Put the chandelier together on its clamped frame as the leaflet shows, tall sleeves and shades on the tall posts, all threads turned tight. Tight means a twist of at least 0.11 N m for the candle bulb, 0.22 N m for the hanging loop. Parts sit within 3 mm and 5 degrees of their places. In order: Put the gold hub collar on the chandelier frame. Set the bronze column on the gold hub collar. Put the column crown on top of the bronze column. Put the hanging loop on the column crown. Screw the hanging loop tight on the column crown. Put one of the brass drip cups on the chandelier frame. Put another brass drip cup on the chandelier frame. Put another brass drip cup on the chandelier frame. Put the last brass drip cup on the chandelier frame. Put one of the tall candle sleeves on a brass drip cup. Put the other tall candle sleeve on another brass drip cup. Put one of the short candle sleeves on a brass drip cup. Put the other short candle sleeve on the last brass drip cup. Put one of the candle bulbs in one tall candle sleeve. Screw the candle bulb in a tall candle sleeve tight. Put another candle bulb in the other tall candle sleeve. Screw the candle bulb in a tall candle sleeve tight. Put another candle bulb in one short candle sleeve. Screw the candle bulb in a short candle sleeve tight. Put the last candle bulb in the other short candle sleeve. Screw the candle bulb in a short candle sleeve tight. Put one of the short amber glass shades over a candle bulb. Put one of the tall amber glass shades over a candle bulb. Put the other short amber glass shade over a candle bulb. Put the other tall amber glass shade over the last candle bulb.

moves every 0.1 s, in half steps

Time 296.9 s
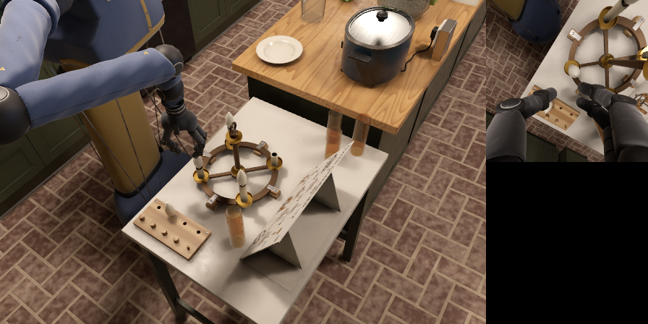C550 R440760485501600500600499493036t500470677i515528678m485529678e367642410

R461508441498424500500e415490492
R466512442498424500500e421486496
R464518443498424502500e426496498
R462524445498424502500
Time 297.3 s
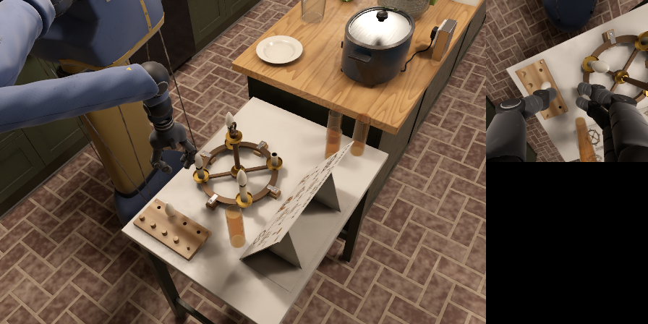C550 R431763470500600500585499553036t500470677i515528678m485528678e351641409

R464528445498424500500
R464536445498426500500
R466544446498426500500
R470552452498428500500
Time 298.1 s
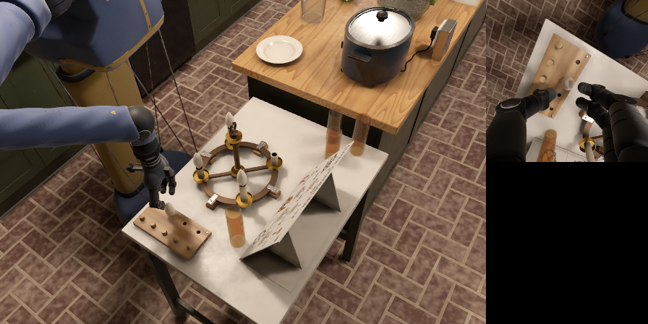C550 R421781453500600500519500598035t500470677i515528678m485528678e334649410

R498504504500500500500
hold
hold
R500496502
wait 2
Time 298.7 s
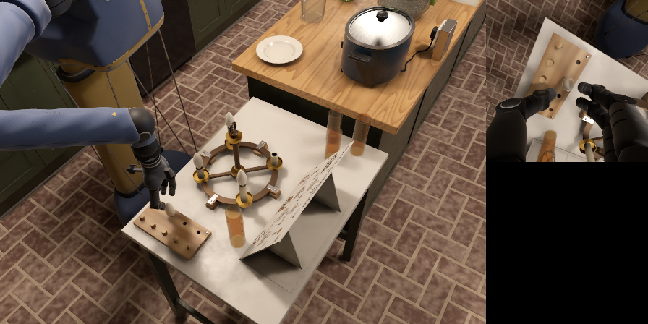C550 R421782453500600500519500598035t500470677i515528678m485528678e334650410

R500516502
R502536500
R502552500
R500554502
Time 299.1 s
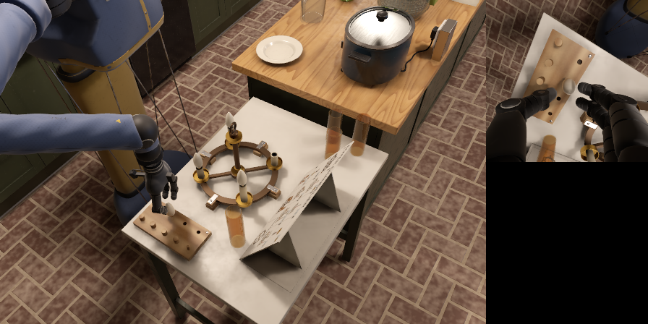C550 R421789453500600500519500598035t500470677i515528678m485528678e336652409

R500550504
R498542502e514514501
R498528502
R500514502
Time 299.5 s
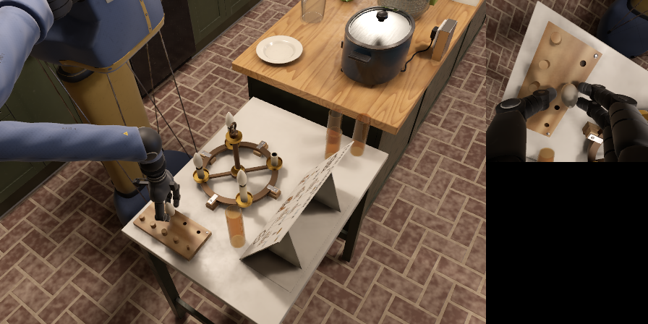C550 R421798453500600500519500598035t500470677i515528678m485528678e340656409

hold
hold
hold
Rt500506500i500496501m500494500
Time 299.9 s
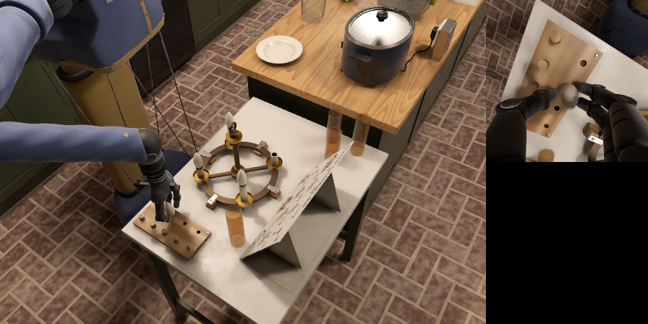C550 R421799453500600500519500598035t500470677i515528678m485528678e340656409

hold
Rt500506499i500495500m500494499
Rt500506500i500494500m500494500
Rt500501500i500494500m500495500
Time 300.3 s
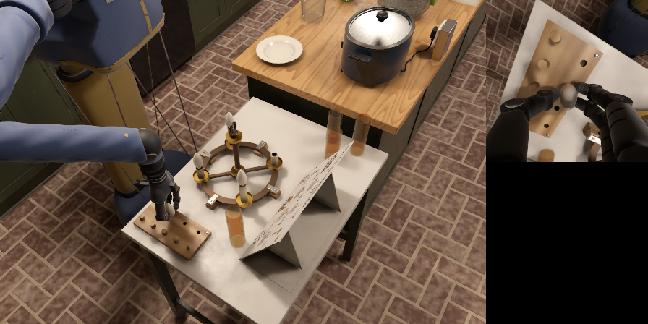C550 R421799453500600500519500598023t500476677i515524679m485521679e340656409

Rt500502499i500498499m500499499
Rt500506497i500496498m500497498
Rt500511496i500494497m500495498
R498486502t500511496i500492497m500493498
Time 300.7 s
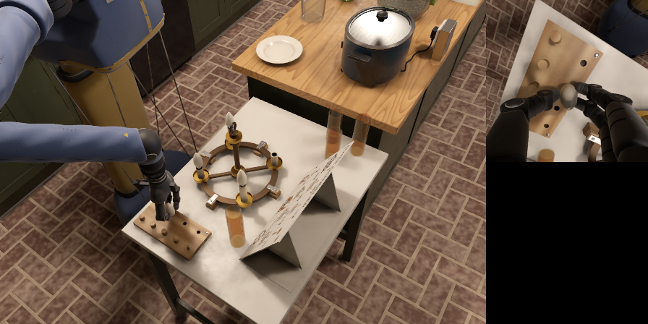C550 R421799453500600500519500598022t500477676i515523678m485521678e340656409

R498464502
R502436504498488502500
R506408504498468502500
R524392500500444500500t500509497
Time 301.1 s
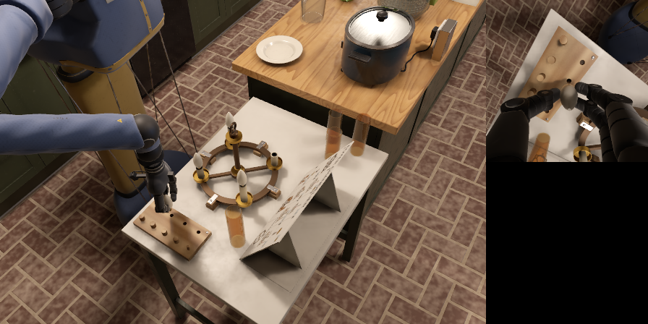C550 R422787453500600500508500600022t500478676i515523678m485521678e337652409

R544386499500422500500e512450501
R568392499498406502500e548444498
R587402504498400502500e572448501
R599414511498396502500e589450503
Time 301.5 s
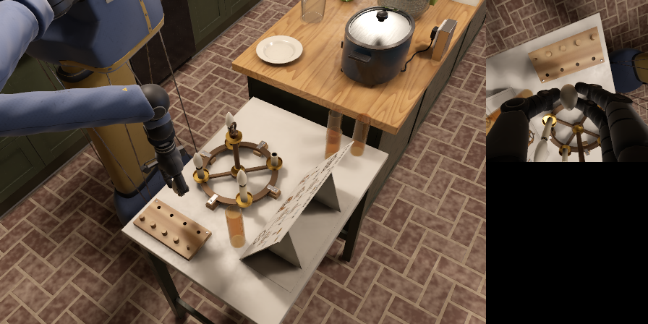C550 R437764452501600500440501580022t500478676i515523678m485520678e344641409

R605422514498392502500e599452507
R608432522498392502500e603450510
R609444530500392502500e607456516
R609452540500392500500e612458524
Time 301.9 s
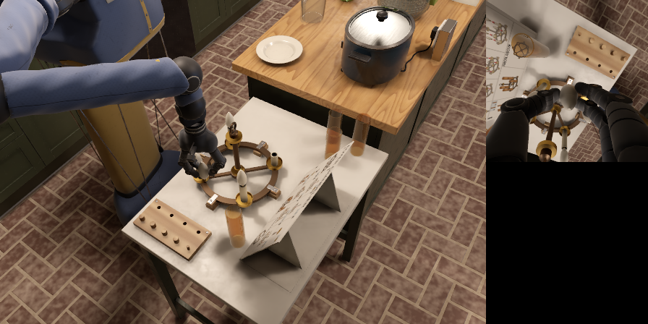C550 R460751457499600500401499513022t500478676i515523678m485520678e366630412

R610458548498392500500e612460528
R607468556498392500500e615466534
R605474566500390500500e615472539
R602482573500390500500e612474544
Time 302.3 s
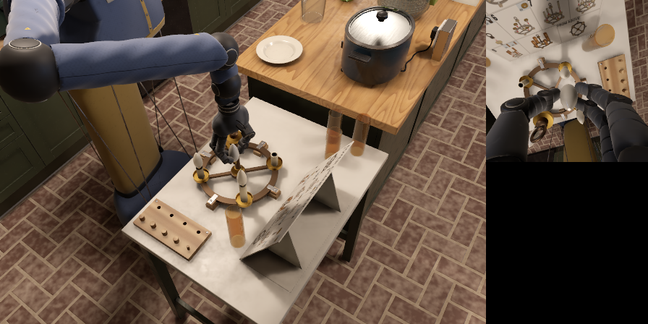C550 R483745469499600500421499439022t500478676i515523678m485520678e392622419

R596492581500392498500e610478550
R589502592500392498500e610484556
R582512598498394500500e609488560
R572526599498398500500e607498564
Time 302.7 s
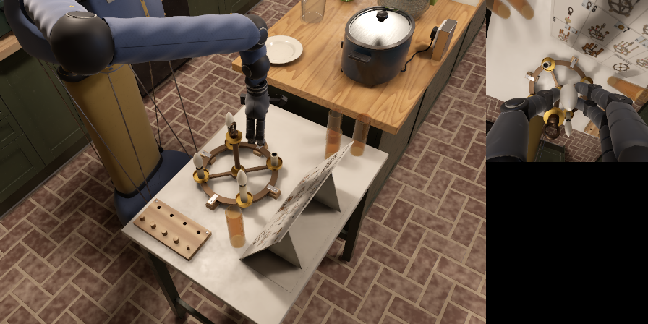C550 R502747488499600499487498401022t500478676i515523678m485520678e417617432

R564544600500404500500e599512561
R546562585500412498500e582526552
R529574560500424498500e563534539
R511574533500448498500
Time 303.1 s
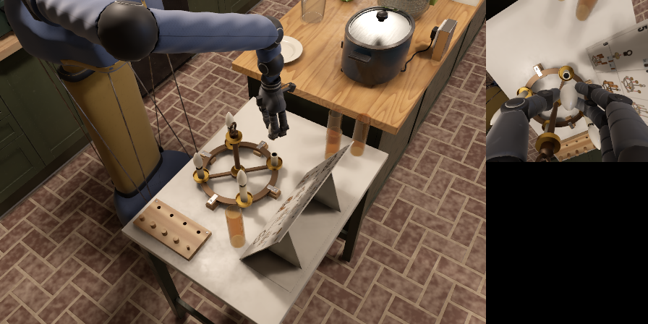C550 R510759502500600498541499409022t500478676i515523678m485520678e436620444

R501562514502476498500
R498544502
R496526500
R498510502
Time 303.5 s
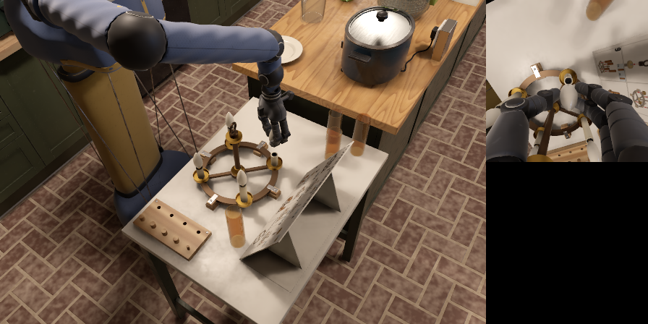C550 R511769504500600499551499414022t500478676i515523678m485520678e439626445

hold
hold
hold
hold
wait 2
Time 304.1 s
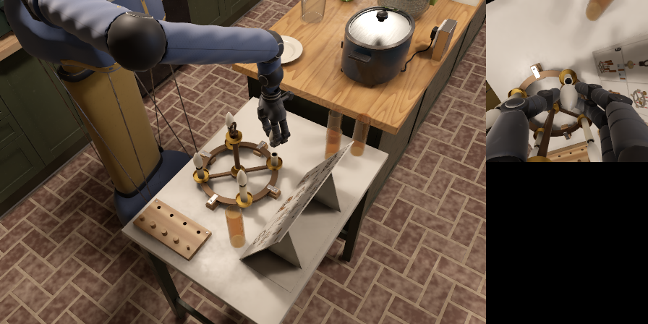C550 R511770504501600499550499414022t500478676i515523678m485520678e438627445

R498500502
hold
hold
hold
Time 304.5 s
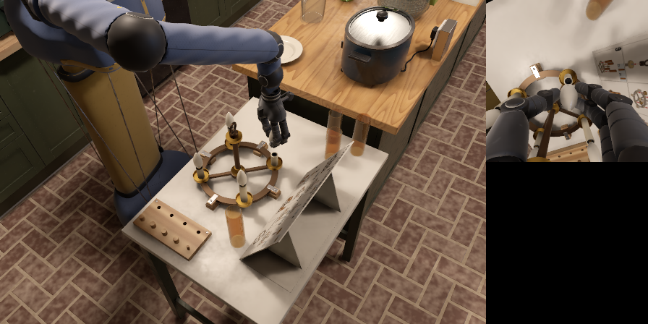C550 R511770503501600499550499414022t500478676i515523678m485520678e438627445

R500512500500500504500
R502530500501500508500
R502540500
R500536502
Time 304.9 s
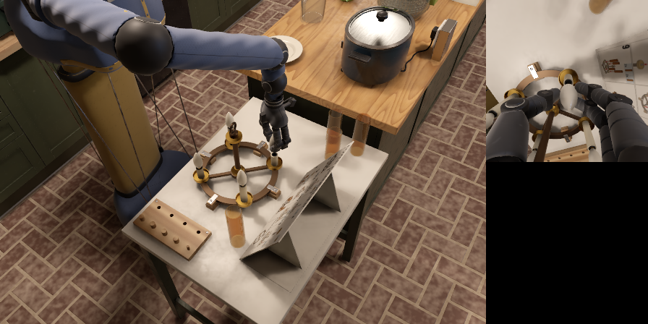C550 R511775503497600500550501414022t500478676i515523678m485520678e441631446

R498526502
R498514504
R498504502
hold
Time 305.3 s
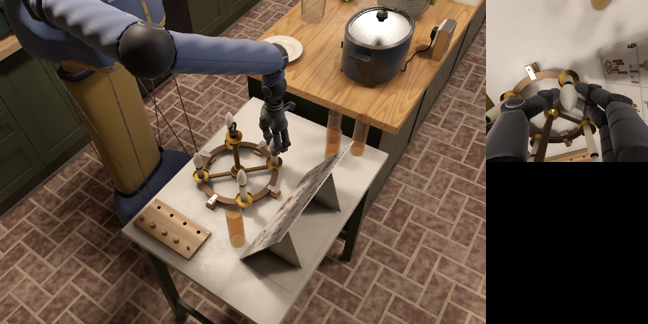C550 R511780503497600500550501414022t500478676i515523678m485521678e442634447

hold
hold
R500502502
R500506504500506500500
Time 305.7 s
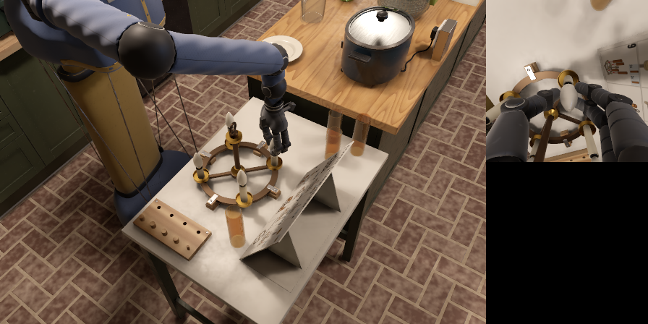C550 R511780503497600500550501413021t500478676i515523678m485520678e442634447

R500504504500542500500
R500500502500580500500
R500502502500602500500e487540483
R500500502500606500500
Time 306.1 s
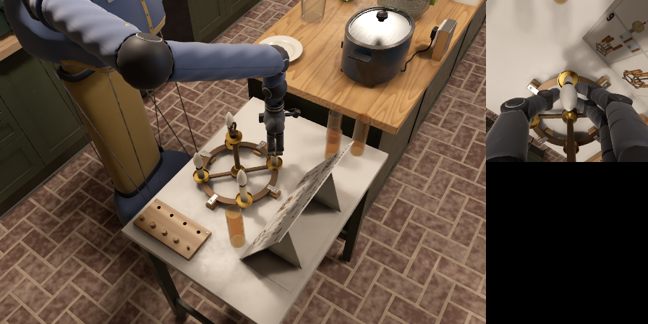C550 R511781503497600501496501400021t500477676i515523678m485520678e440639444

R500500502500606500500t500508498i500493498
R500502502500604500500
R500500502500602498500
R498500500500602498500
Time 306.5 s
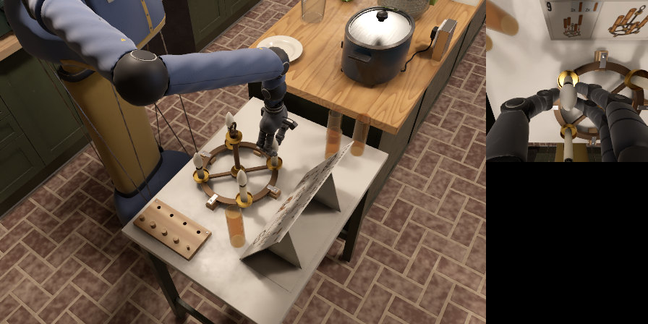C550 R512781503499600503436501423022t500477677i515523678m485520678e436647440

R498502500500602500500
R500500500502602500500e487528489
R498502500500602500500
R498500500500602500500
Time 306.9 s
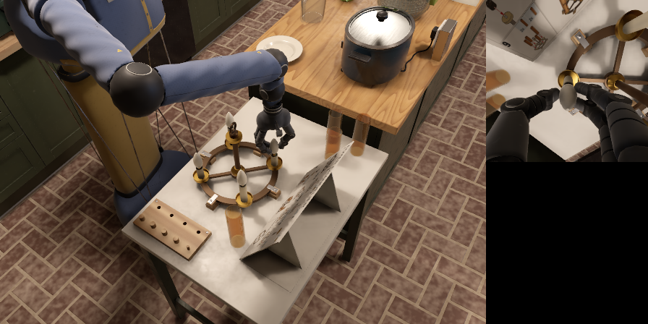C550 R512781503501600503400502495021t500477677i515522678m485519678e433653438

R498500500500602500500
R498500500500602500500
R496500500500602500500e494526496
R496500500500602500500
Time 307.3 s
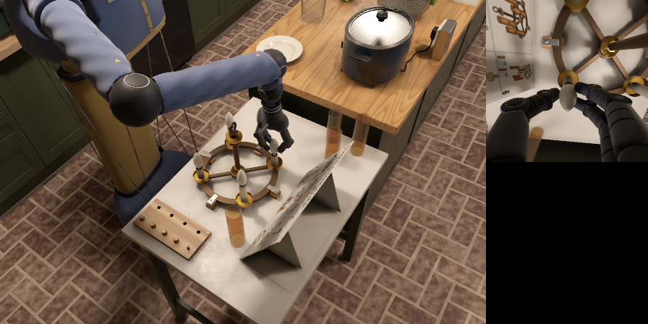C550 R512781503503600501423502564021t500477677i515522678m485519678e431660436

R496500500500600500500
R496500500500598500500
R496500500500598500500e496526500
R494500500500598500500
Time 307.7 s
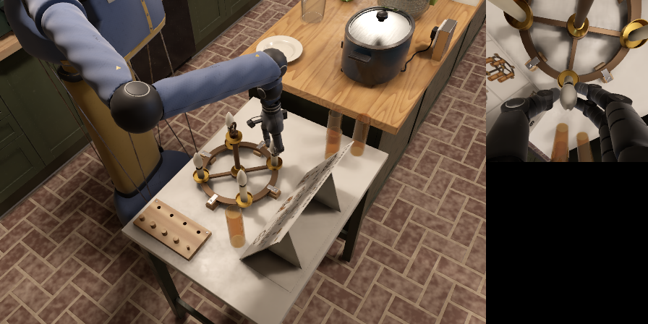C550 R512781502504600499483502599022t500477677i515523678m485520678e430665436

R494500502500598500500
R494500502500598500500e502520504
R494500502500598500500
R494500502500598500500
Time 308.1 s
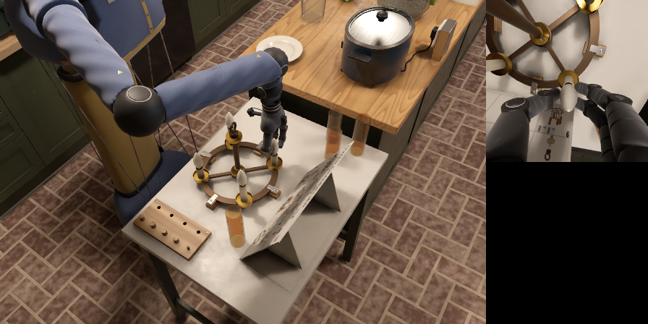C550 R511781502502600497551501586021t500478677i515523678m485520678e430669437

R494500504500594500500
R496500504500592500500e506502506
R496500504500592500500e510482505
R496500504500596500500
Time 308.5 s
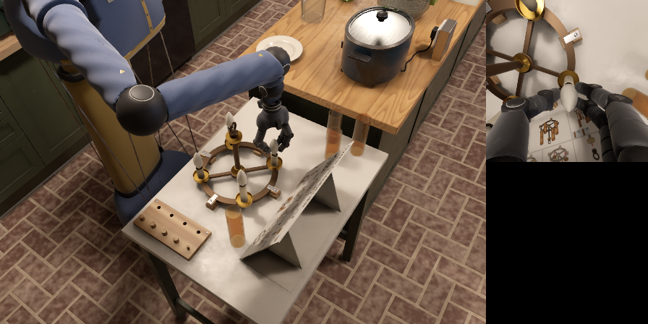C550 R511781502500600496594501535021t500478677i515523678m485521678e432669438

R496500504500598500500e502512504
R496500504502598500500e506492504
R498500504500596500500e506482502
R498498504500582500500
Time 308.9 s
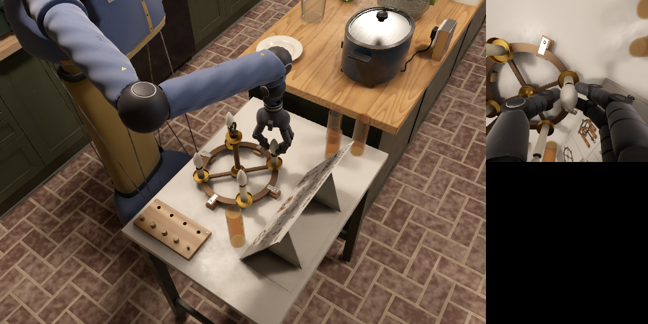C550 R511781503498600497597501474021t500478677i515523678m485521678e433668439

R498498504500548500500
hold
hold
R498498502500494500500i500494498e502488500
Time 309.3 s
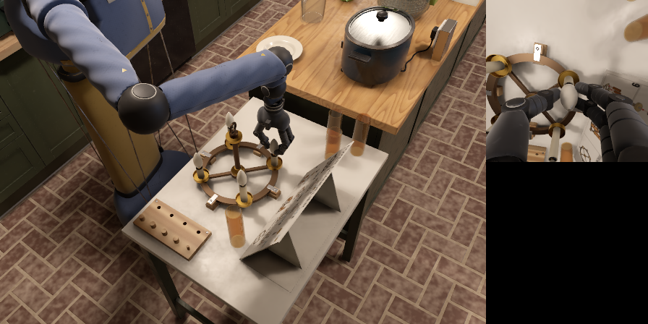C550 R511781503497600498589501455021t500478677i515523678m485521678e433669439

R498496502500484500500t500503499i500497499m500497499e504472500
R498496502500458500500t500499500i500501500m500501500e504464500
R498496500500432500500t500498500i500501500m500502500
R498496500500416500500t500497500i500503500m500503500e498474496
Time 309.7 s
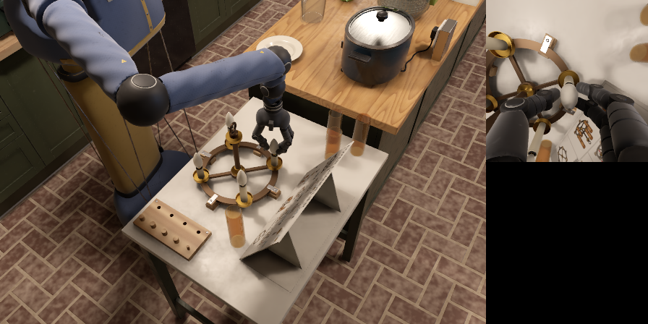C550 R511781502498600497599501489025t500476677i515526678m485522678e434662439

R500498500502408500500t500496500i500503500m500504500
R500496502502402500500t500495500i500504500m500506500e498474496
R500496502502400500500i500502500
R502496502500402500500i500499500m500502500
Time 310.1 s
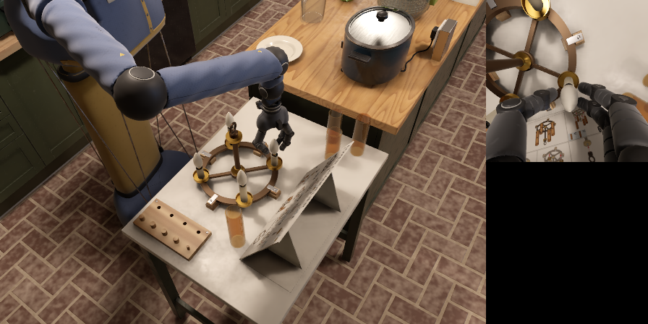C550 R511781502500600499583501556035t500471677i515529678m485528678e434657439

R502496500500402500500i500499500e504478502
R502498502500402502500
R502496502502402502500e506474504
R502498504500404502500
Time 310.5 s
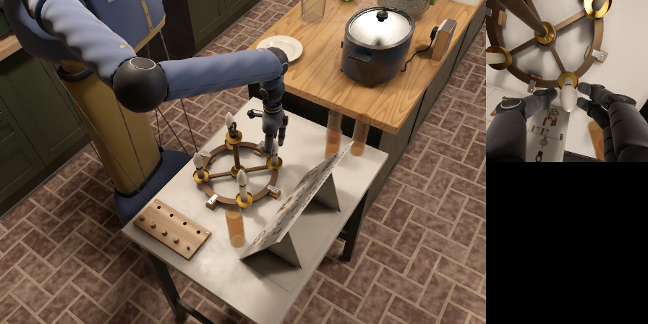C550 R512781502500600500526500597035t500471677i515528678m485528678e435651439

R502496502500410500500
R500500504500410500500e502494502
R500496502498406500500
R500496504498400500500
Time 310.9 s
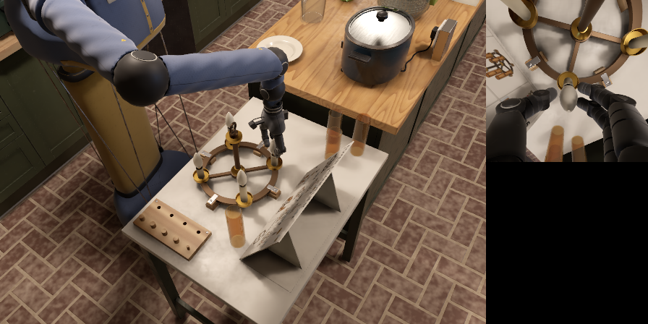C550 R512781502500600500459500591035t500471677i515528678m485528678e436647441

R502494506500398500500
R498498506500398500500e511472511
R500498506498398500500
R498498504498396500500
